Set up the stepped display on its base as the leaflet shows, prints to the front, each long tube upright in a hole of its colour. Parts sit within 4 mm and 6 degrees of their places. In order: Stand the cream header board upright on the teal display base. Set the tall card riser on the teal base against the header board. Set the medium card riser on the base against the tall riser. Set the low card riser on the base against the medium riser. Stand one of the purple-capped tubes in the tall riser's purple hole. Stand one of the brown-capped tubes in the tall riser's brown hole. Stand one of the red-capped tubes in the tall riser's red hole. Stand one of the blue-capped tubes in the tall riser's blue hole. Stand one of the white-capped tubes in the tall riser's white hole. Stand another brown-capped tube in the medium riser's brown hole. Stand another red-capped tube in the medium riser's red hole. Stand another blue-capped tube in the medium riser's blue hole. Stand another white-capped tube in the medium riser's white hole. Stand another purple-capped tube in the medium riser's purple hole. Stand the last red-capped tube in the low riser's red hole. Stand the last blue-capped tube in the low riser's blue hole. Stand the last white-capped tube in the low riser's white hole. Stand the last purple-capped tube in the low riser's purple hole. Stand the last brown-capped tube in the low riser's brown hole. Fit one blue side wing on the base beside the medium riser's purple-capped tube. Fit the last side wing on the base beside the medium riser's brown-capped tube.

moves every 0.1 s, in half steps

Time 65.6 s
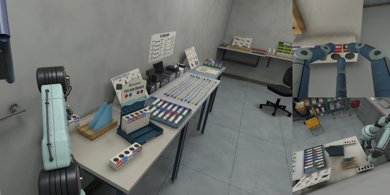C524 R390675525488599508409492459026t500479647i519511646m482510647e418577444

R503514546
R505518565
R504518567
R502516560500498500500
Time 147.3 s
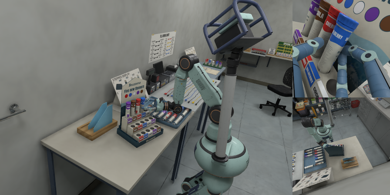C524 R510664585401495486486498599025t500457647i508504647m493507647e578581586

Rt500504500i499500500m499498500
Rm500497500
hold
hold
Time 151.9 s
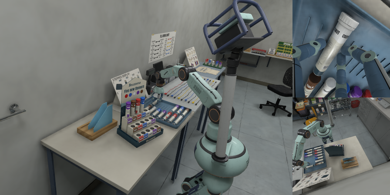C524 R546703686501600501587500451022t500460647i507504647m492504647e585609614

R495514503
R498506501
hold
hold
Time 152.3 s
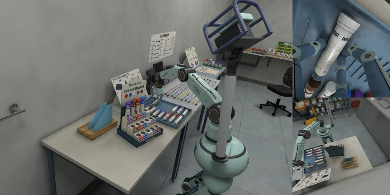C524 R546705686501600502587500451022t500460647i507504647m493504647e585611615

Rt500511500
Rt500516500
Rt500516500
Rt500517499m501498499
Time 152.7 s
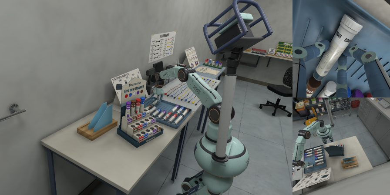C524 R546705686501600502587500451019t500468649i507507647m492507648e585611615

Rt500520496i499495499m502494498
Rt500523493i499491498m503491497
Rt500527489i499486497m504487495
Rt500527488i498484495m505483493
Rt500528488i497483494m507481492
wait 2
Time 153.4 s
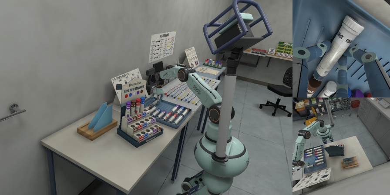C524 R546705686501600502587500451018t500470649i507508647m492508648e585611614

R502490499t500509496i500495499m501495499
R500472498t500515493i501491498m502492498
R500450492501494502500t500518492i500488497m502488496
R497434477505486505500t500523490i500485496m503485495
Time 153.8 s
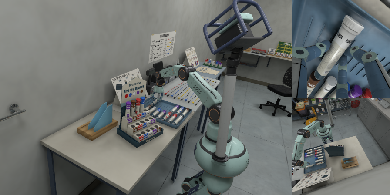C524 R546699685500600502588501452019t500470648i507508648m492508648e585606613

R495434452507470512500t500527488i498484495m504483493
R495444427510454517500i496483493m506482491
R497448411513444522500
R496452406513442524500
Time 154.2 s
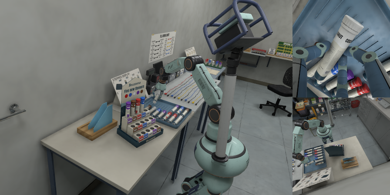C524 R545686671486599508597515483018t500470648i507507647m493508647e591583599

R495456408511442523500
R494458412511442523500
R494458412511442523500
R493458416511446523500
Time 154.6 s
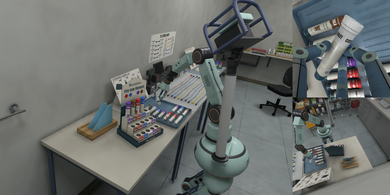C524 R544677651466594507591531527018t500470648i507507647m493508647e598568584

R492456412511442523500
R493456410511440523500
R492456412512440526500
R493456410512438526500
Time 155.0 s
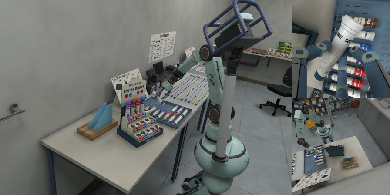C524 R542667631449586498564540566018t500470648i507507647m493508647e605559572

R490456411512440528500
R488458415511442529500
R484462422513448532500
R478466429514452536500
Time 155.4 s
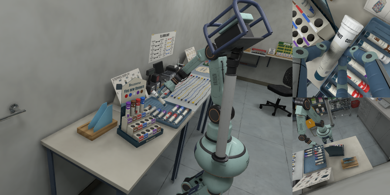C524 R540658612436575482521540589018t500470648i507507647m493508647e610555564

R471474440515460541500
R465480448515466547500
R460488460516474553500
R457494467517480558500
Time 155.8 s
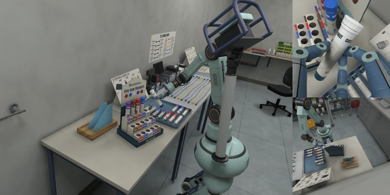C524 R533653599420553472486529595018t500470648i507507647m493508647e609556565

R450498476514486561500
R446502483513490565500
R451506490512494561500
R456506494510496554500
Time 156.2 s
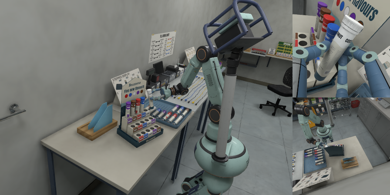C524 R522652594407517468469509595018t500470648i507507647m493507647e599564579

R470504495505498538500
R484504496503500523500
R494502499501500513500
R498500500
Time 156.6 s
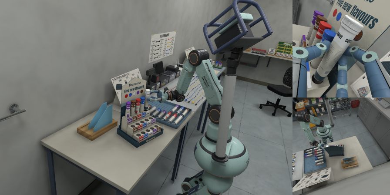C524 R518653593405499467467500595018t500470648i507507647m493507647e592572586

hold
hold
R498502500
R498506500500500498500
R499514498
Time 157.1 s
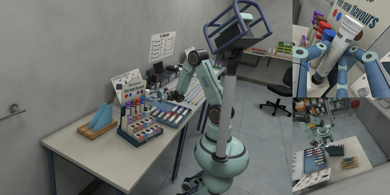C524 R517653593405499467467500595018t500470648i507507647m493507647e591573587

R499522498500500498500
R498528500
R500530500
R500532500
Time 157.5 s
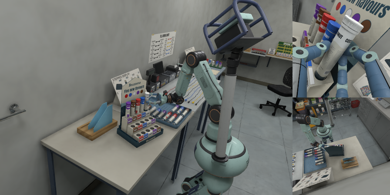C524 R517659593405500467467500595018t500470648i507507647m493507647e588576590

R500530502
R500522502
R502516500
hold
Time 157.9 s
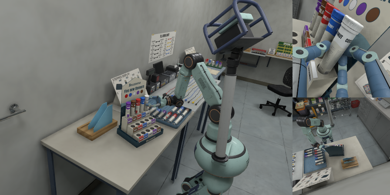C524 R517664593406500467467500594018t500470648i507507647m493507647e586581593

R500502500
hold
hold
Rt500491500i500495500m500495500
Rt500484499i499492499m500492500
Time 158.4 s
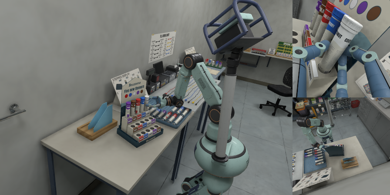C524 R517664593405500467467500595020t500465648i508505647m493506647e586581593

Rt500486498i499490498m501490499
Rt500486497i498492498m501491499
Rt500495499i499500500m502495499
Rt500501501i499505501m502501499
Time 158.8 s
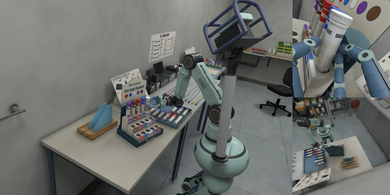C524 R517664593405500467467500595026t500451646i507498646m493498646e586581593

Rt500506502m502508500
Ri500504500m501511499
Rt500505500m500505500
Rm499500500
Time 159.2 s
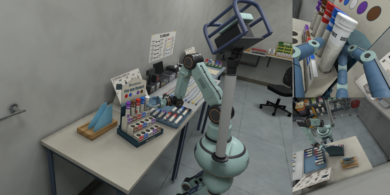C524 R517664593405500467467500595024t500458648i508503647m494507646e586581593

Rt500503499
hold
hold
R504500507t500501500
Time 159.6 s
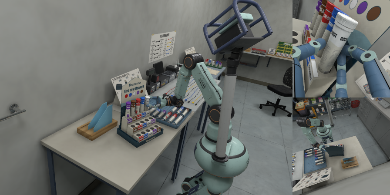C524 R517664593405500467467500595022t500460647i508503647m492505647e586581593

R513498513500502500500m501499500
R531490518498502500500
R546476515495502497500
R547450509488508489500
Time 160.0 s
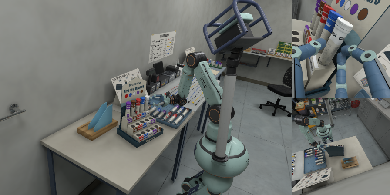C524 R525661597405501470470504595022t500461647i508503647m493504647e591578594

R533426498480514479500
R512412484477518474500
R494406474478520472500
R475412465481520475500
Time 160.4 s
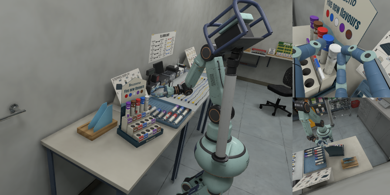C524 R526642594403517482486523596021t500461647i508503647m493504647e605559570

R463416458487520478500
R454422454488522483500
R448428450488526489500
R448438452489528495500
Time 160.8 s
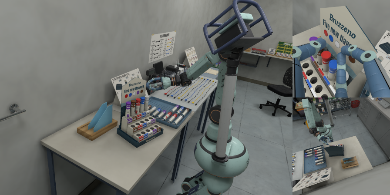C524 R516625583403526497506533594021t500461647i508503647m493504647e621550545

R453452458490526500500
R466468469492518500500
R478480480496512501500
R490492491
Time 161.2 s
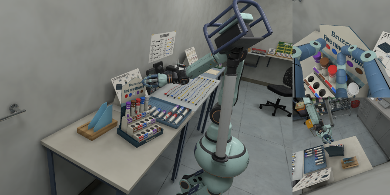C524 R509619577404526508518538591021t500461647i508503647m493504647e630549540

R497498497
hold
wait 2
B500497500
B499494500
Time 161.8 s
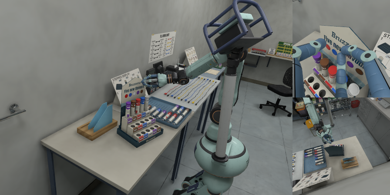C524 R509619578404526508518538591021t500461647i508503647m493504647e630549541

B499491500
B498488500
B498486499
B498483499
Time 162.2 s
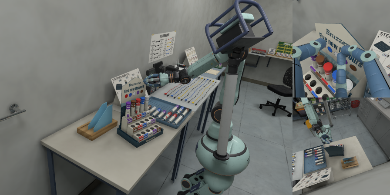C524 R513619583404526509518538591021t500461647i508503647m493504647e633549545

B497480499
B496477500
B496475500
B497473499
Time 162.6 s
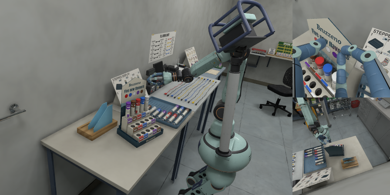C524 R520619591404526509518538591021t500461647i508503647m493504647e639549553

B496471499
B496469499
B495468499
B495465499
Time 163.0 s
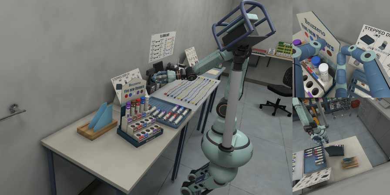C524 R528619603404526509519538591021t500461647i508503647m493504647e647549564

B495464499
B495464499
B495462499
B495462499
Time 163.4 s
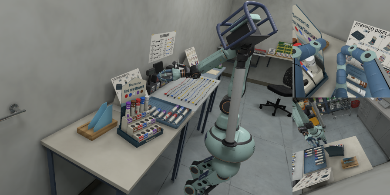C524 R538619617404526509519538591021t500461647i508503647m493504647e657549577

B494461499
B494461499
B494461499
B495461499
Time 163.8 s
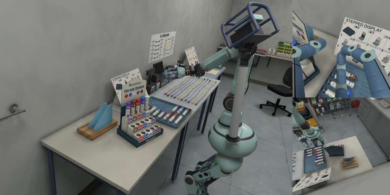C524 R549619631404526510519538591021t500461647i508503647m493504647e668549591

R500500500 B495462499
B495462499
B495463499
B495465499
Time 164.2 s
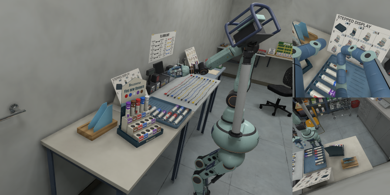C524 R559619645404526510519538591021t500461647i508503647m493504647e678549604

B495466499
B495468499
B495469499
B496471499
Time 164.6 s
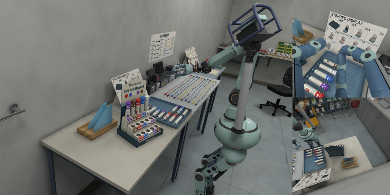C524 R568619656404526510520538591021t500461647i508503647m493504647e687549616

B497473499
B497476500
B497478500
B497480499
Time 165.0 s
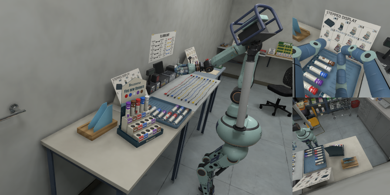C524 R574619665404526510520538591021t500461647i508503647m493504647e693549625

B497483499
B498486500
B499489500
B499492500
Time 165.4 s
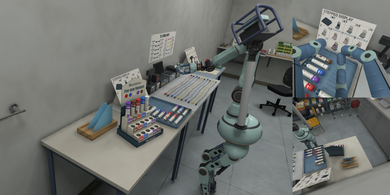C524 R578619670404526510520538590021t500461647i508503647m493504647e697549630

B499495500
hold
hold
hold
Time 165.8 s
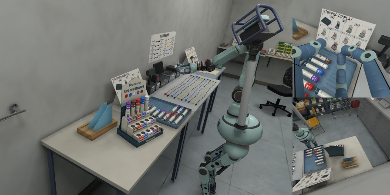C524 R578619670404526510520538590021t500461647i508503647m493504647e698549631

hold
hold
hold
hold
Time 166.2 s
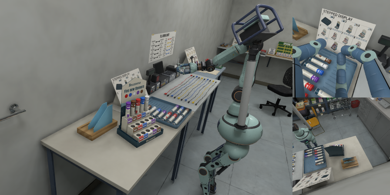C524 R578619670404526510520538590021t500461647i508503647m493504647e698549631

R498504500505494503500
R496510499513486507500
R490520498523474514500
R484528496533464518500
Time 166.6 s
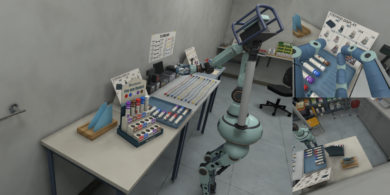C524 R577622669402518499504526597021t500461647i508503647m493504647e692550634

R482532496538458521500
R482534496540454524500
R484536496541454524500
R482534498541454524500
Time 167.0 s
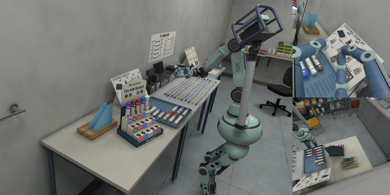C524 R573629667405505469469493595021t500461647i508503647m493504647e673555649

R482534496541454524500
R482532496540454524500
R481532495540454524500
R481532495541454524500
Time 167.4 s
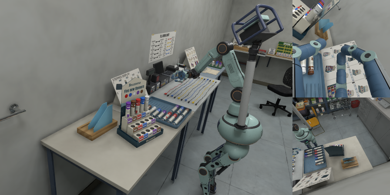C524 R569636665420503439444458571021t500461647i508503647m493504647e659565664

R481532495542454522500
R479530495542454522500
R479530495542454522500
R479530495540456522500
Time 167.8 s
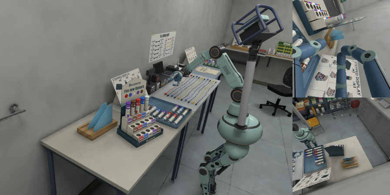C524 R566643664445514418436430532021t500461647i508503647m493504647e649575671

R479530493540456524500
R478530490541454524500
R473534492541454524500
R471536491540454524500
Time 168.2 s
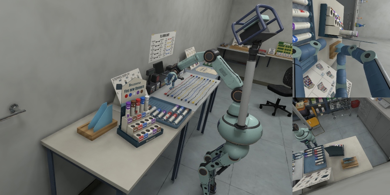C524 R561651662471532410448416486021t500461647i508503647m493504647e640585673

R468536488538454523500
R466538488540454524500
R462542487540454524500
R461542484538452523500
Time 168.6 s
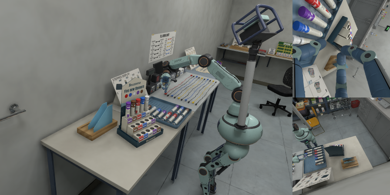C524 R554660659495555417476418448021t500461647i508503647m493504647e630596671

R459544484538452523500
R459546484538452523500
R457548481538450523500
R457548481536450523500
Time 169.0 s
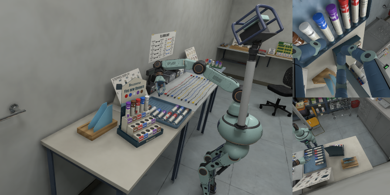C524 R546671656512576436514435425021t500461647i508503647m493504647e619609665

R457548483536452523500
R457548483538452523500
R459548482538450523500
R459548482538450523500
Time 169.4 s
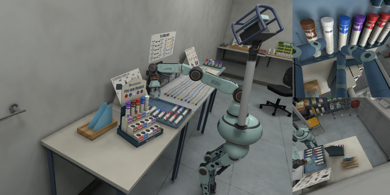C524 R537682653515592465553463424021t500461647i508503647m493504647e612620655

R459550482538450523500
R461548482536452523500
R465542483534456523500
R470534487528464519500
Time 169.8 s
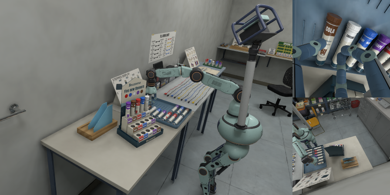C524 R528692650506600493581491442021t500461647i508503647m493504647e610619644

R480524491520476513500
R489516495512484509500
R495506497507492506500
hold
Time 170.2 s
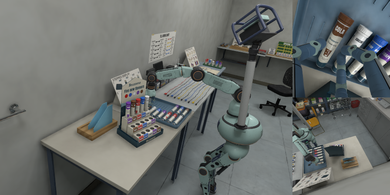C524 R526695649501600502587500450021t500461647i508503647m493504647e610616640

hold
hold
R500506500
R500514500
R500524500
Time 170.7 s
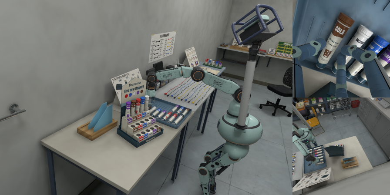C524 R526696649501600502587500450021t500461647i508503647m493504647e610616640

R500532500
R498534500
R498532501
R495524503
